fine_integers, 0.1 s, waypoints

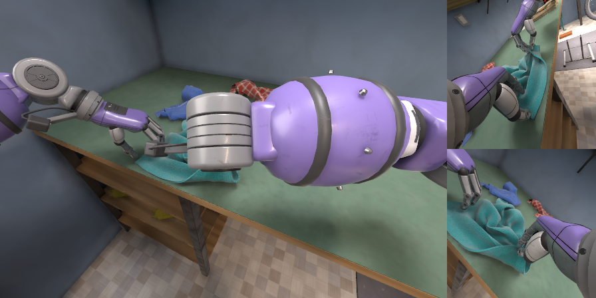R 485 66 52, 14 1 -99, 99 5 14, 0, tips 13 44 122, 21 57 125, 3 58 125, -13 53 122. L 506 269 35, 5 -11 -99, -39 91 -12, 40, tips 15 -19 124, 21 -74 126, 4 -74 125, -13 -74 122. Base. Head 10 42. Camera 213 15 343, 73 13 -67, 17 -98 0
48515,6640,5202,20937,22116,1534,0,1339,4395,12151,2094,5694,12510,295,5845,12513,-1287,5301,12208,50589,26853,3491,-6229,30488,-1843,4019,1507,-1887,12443,2063,-7375,12584,357,-7437,12544,-1281,-7447,12183,0,0,0,1754,7325

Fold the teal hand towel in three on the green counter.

48538,6673,5193,20962,22133,1458,0,2095,7510,10305,1949,3417,11434,489,4700,11939,-1255,5320,12154,50588,26853,2691,-6229,30490,-1835,4062,1546,-1875,12444,2054,-7384,12581,361,-7453,12541,-1277,-7461,12179,5,-6,0,1887,7287
